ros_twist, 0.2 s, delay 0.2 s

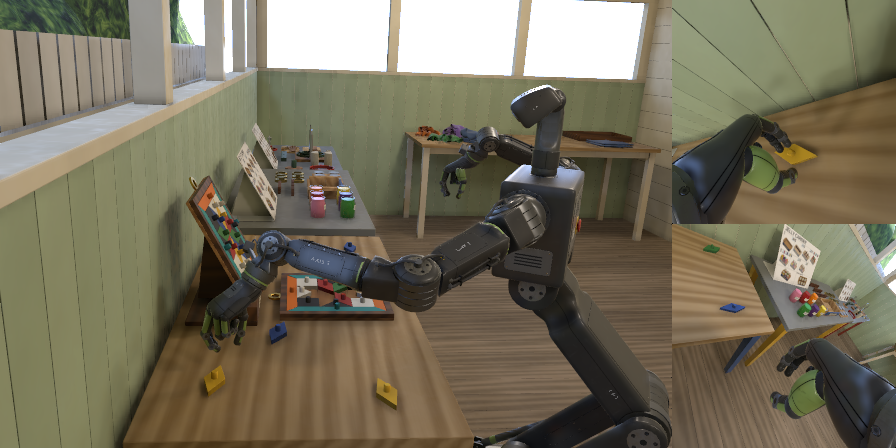R 348 -407 226, 1 1 -100, 93 -36 0, 31, tips 15 24 124, 24 70 125, 6 70 125, -10 40 66, -22 39 59. L 537 617 82, 1 -2 -100, -56 -83 1, 31, tips 15 -24 125, 24 -70 125, 6 -70 126, -10 -40 66, -21 -40 59. Base. Camera -149 1552 666, 41 -87 -27, -90 -44 3

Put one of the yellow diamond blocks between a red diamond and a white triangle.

right_twist: {linear: {x: 0.000, y: 0.000, z: 0.000}, angular: {x: 0.00, y: 0.00, z: 0.00}}
right_gripper: {position: 0.031}
right_thumb: {thumb_x: 0.000, thumb_y: 0.000, thumb_z: 0.000}
right_index: {index_x: 0.000, index_y: 0.000, index_z: 0.000}
right_middle: {middle_x: 0.000, middle_y: 0.000, middle_z: 0.000}
right_ring: {ring_x: 0.000, ring_y: 0.000, ring_z: 0.000}
right_little: {little_x: 0.000, little_y: 0.000, little_z: 0.000}
left_twist: {linear: {x: 0.006, y: 0.041, z: -0.057}, angular: {x: 0.00, y: 0.00, z: 0.15}}
left_gripper: {position: 0.031}
left_thumb: {thumb_x: 0.000, thumb_y: 0.000, thumb_z: 0.000}
left_index: {index_x: 0.000, index_y: 0.000, index_z: 0.000}
left_middle: {middle_x: 0.000, middle_y: 0.000, middle_z: 0.000}
left_ring: {ring_x: 0.000, ring_y: 0.000, ring_z: 0.000}
left_little: {little_x: 0.000, little_y: 0.000, little_z: 0.000}
cmd_vel: {linear: {x: 0.000, y: 0.000}, angular: {z: 0.00}}
